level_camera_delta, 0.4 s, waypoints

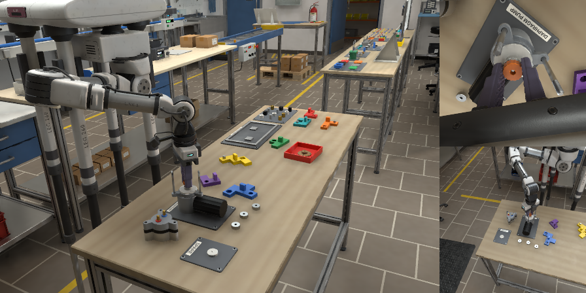R -118 528 1007, -1 100 -1, -35 1 94, 23. Base. Camera 628, -1 39 92, 100 4 0

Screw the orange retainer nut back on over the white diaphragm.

R502500501499616499496 B500500500
